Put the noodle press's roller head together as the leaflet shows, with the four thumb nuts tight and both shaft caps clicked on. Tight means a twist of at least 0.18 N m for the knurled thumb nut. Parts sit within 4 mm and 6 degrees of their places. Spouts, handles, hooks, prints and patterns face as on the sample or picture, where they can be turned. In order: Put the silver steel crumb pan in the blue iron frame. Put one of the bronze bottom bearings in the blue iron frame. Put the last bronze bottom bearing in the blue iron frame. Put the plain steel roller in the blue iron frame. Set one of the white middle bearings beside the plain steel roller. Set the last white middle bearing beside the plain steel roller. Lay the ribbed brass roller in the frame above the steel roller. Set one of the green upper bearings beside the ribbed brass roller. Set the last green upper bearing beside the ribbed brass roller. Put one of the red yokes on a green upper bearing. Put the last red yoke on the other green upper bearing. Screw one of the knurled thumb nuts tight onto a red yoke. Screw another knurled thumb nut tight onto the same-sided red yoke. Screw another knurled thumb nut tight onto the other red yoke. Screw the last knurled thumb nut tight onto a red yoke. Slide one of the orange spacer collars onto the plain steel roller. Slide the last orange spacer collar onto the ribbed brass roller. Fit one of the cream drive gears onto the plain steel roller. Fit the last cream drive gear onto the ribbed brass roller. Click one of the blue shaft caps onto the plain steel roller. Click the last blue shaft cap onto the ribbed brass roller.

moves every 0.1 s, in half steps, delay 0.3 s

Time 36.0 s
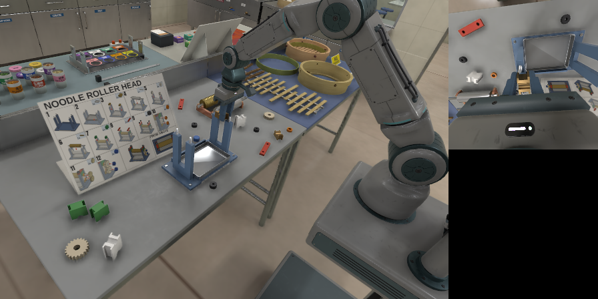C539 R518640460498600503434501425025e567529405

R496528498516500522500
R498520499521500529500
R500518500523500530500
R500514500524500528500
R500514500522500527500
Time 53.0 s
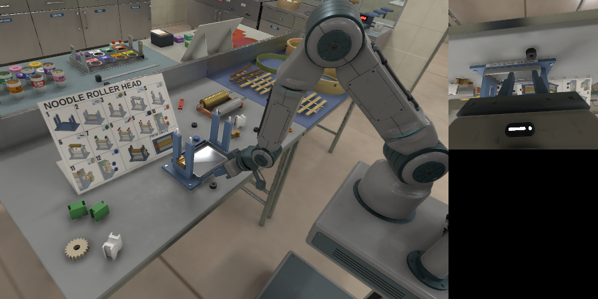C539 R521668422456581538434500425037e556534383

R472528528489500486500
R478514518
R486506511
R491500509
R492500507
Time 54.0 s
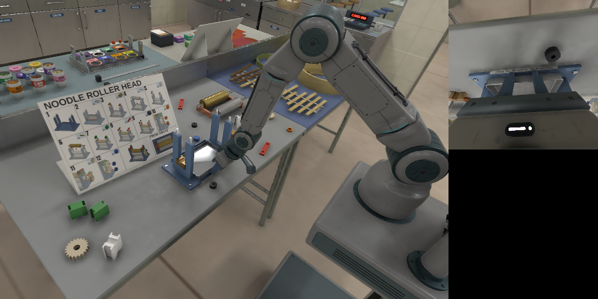C539 R515677433469591528434500425037e554540397

hold
hold
hold
R512490490
R523480480500500500527
R539468468504504502500
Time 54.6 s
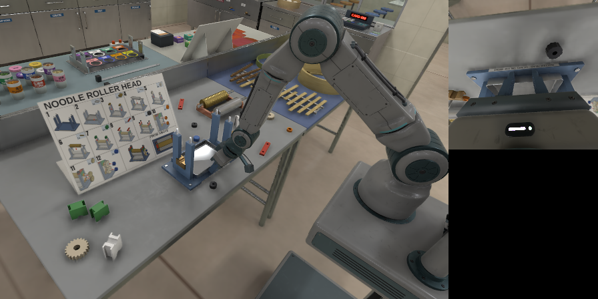C539 R514677434469591528434500425037e554541397

R548460471506510505500
R555460512510514507500
R557468565510514507500
R558480594510514507500
R557488605512514508500
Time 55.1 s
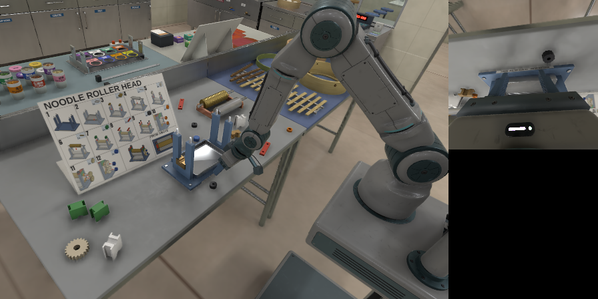C539 R523669428468589532431501428064e559532390

R549490608512514508500
R535490612512514508500
R517490616512514508500
R501490617511514510500
R489490615511514510500
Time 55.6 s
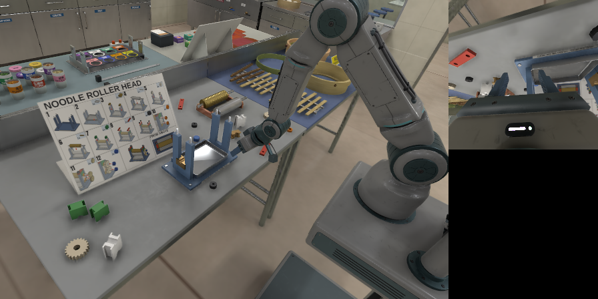C539 R537665451467583544423503437064e564531402

R481492613511514510500
R477502598509512509500
R483516579508510506500
R491526545506506505500
R495528513
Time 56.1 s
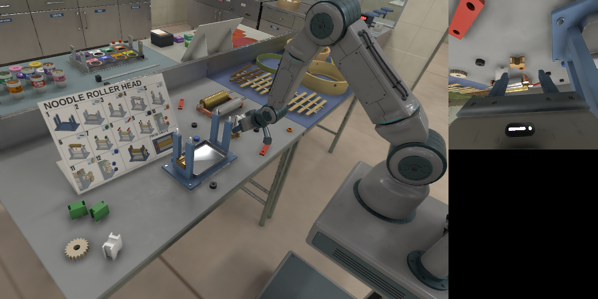C539 R536663486467574558414501449064e566539419

R500518500e485520499
R501506498e490508493
Re497502496
hold
hold
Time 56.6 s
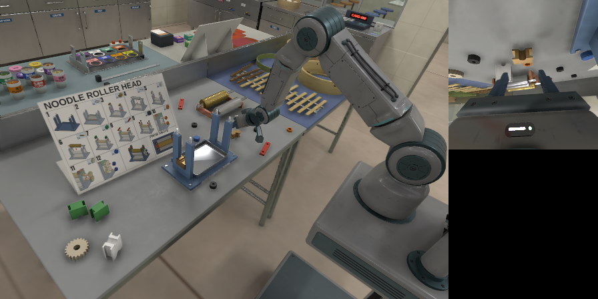C539 R535668494466572561412500452064e563546422

hold
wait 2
R498514499502500501500
R498528499
R498540499
R500544500
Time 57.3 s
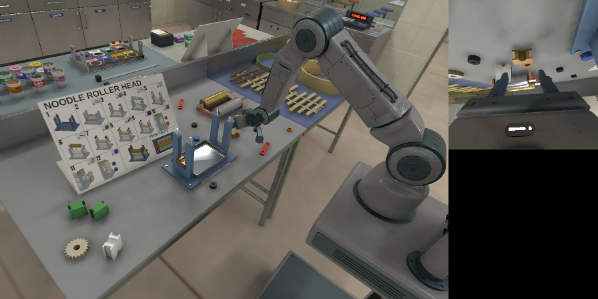C539 R535669493466571562412500452064e562547422

R502538501
R500528500
R500514500
R500504500
hold
